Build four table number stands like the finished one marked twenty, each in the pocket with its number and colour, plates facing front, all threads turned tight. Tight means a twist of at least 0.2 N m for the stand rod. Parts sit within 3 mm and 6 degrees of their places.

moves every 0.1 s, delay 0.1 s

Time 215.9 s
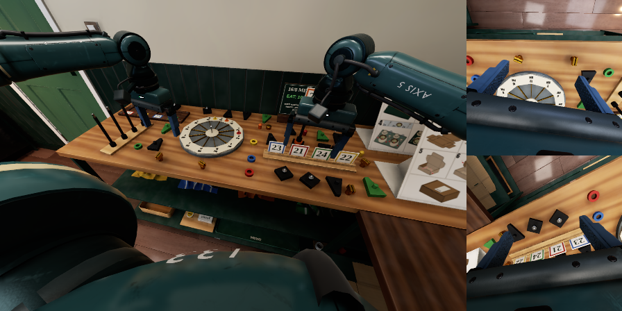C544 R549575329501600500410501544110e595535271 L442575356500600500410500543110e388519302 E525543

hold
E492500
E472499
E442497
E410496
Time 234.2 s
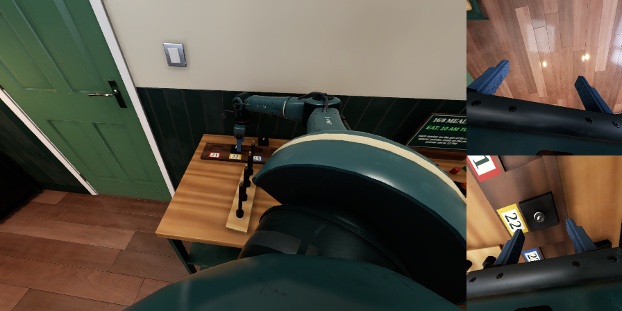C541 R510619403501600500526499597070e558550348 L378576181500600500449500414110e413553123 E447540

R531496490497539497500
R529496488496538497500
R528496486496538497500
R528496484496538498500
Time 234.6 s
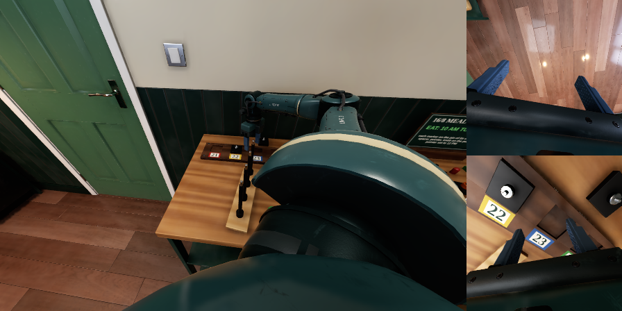C541 R524617399505600494575500566070e566547344 L378576181500600500449500414110e413553123 E447540

R528496484496539498500
R527497484495539499500
R526497485495538500500
R527496485496539500500e521493483 Le500500501
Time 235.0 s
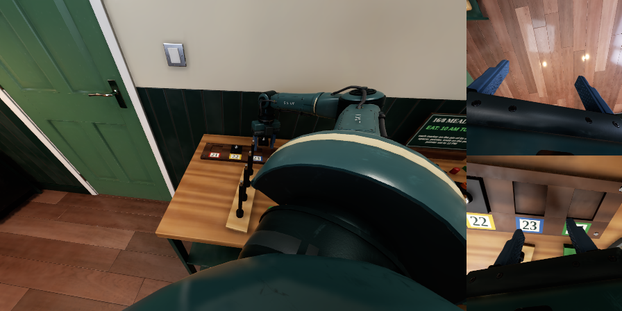C541 R536615392502599486599500514070e575543338 L378576181500600500449500414110e413553123 E447540

R527497485495539500500
R527498485495539502500
R529498486496539502500
R531498488497538502500
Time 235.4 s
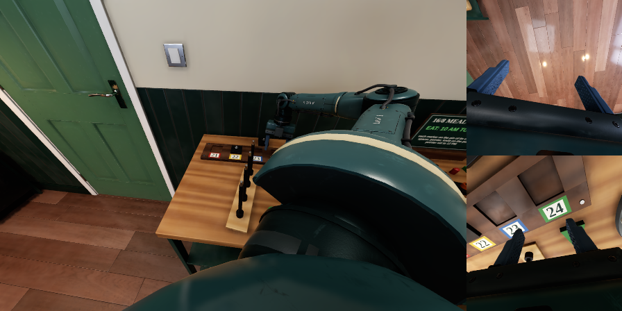C541 R548614385491598482590500456070e584540330 L378576181500600500449500414110e413554123 E447540

R533498490497538503500e519493476
R534499494497538504500e517495476
R534499499497538504500e514497478
R535499505498539504500
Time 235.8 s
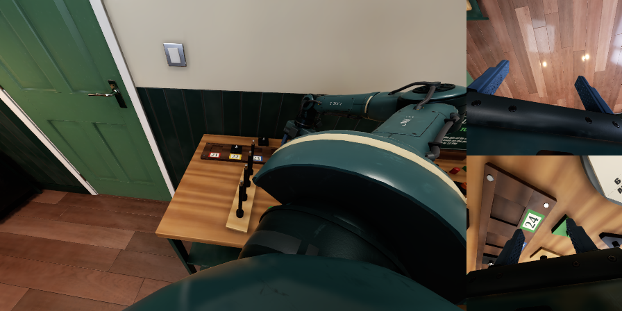C541 R561613380477597487550501413070e593535319 L378576181500600500449500414110e413554123 E447540

R534499511499538504500
R533499518499538504500
R531500523500538504500
R527500527501538504500e500503501
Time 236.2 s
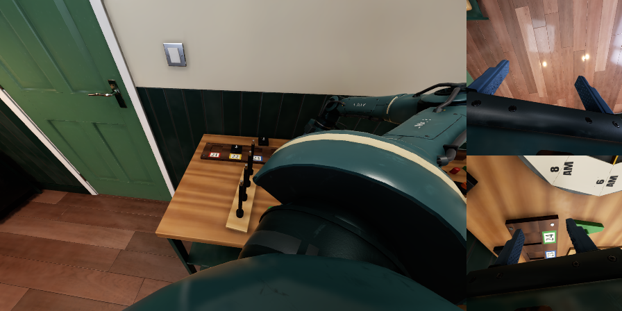C541 R577612385468595502493500400070e596534313 L378576181500600500449500414110e413554123 E447540

R525499530501538504500e498504504
R523499534502539504500e496504509
R522500535502539503500e494502510
R519499535503537503500e493502512
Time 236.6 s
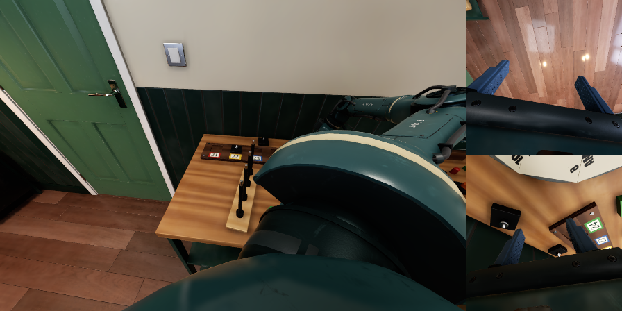C541 R588612398470593523439500421070e595536315 L378576181500600500449500414110e413554123 E447540

R518499533503535502500
R514500526502528501500
R508500518502519501500
R504499510502510500500
